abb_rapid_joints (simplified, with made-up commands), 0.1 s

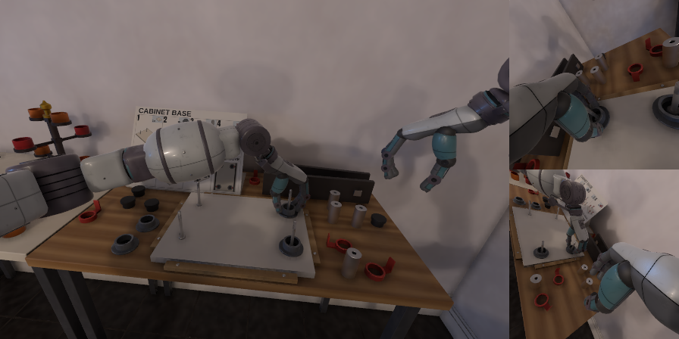R joints 101 36 -24 83 76 -101 -27, 842 -277 220, 0 0 -100, 53 85 0, 52, tips 21 22 153, 34 94 154, 9 94 154. L joints 109 30 -69 86 73 -63 3, 871 -9 42, 1 -2 -100, -65 76 -2, 37, tips 22 -29 153, 34 -87 154, 9 -84 153. Torso joints 290. Camera 282 -114 436, 85 32 -43, 38 -93 5
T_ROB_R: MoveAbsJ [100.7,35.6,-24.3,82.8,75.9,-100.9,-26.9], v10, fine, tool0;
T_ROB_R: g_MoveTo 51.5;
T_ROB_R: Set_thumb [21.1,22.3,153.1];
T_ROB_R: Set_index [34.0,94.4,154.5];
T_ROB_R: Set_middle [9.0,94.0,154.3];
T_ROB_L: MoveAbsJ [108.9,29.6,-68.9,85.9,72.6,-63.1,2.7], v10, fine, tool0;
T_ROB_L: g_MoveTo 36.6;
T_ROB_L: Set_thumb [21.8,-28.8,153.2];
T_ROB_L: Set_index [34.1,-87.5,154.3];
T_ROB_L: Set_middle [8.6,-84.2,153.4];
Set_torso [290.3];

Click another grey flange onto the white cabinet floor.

T_ROB_R: g_MoveTo 51.4;
T_ROB_R: Set_thumb [21.2,22.3,153.1];
T_ROB_R: Set_index [34.0,94.5,154.5];
T_ROB_R: Set_middle [9.0,94.0,154.2];
T_ROB_L: MoveAbsJ [109.0,29.5,-69.0,85.8,72.5,-63.2,2.7], v10, fine, tool0;
T_ROB_L: g_MoveTo 38.5;
T_ROB_L: Set_thumb [21.8,-27.8,152.7];
T_ROB_L: Set_index [34.1,-89.6,154.3];
T_ROB_L: Set_middle [8.6,-86.4,153.4];
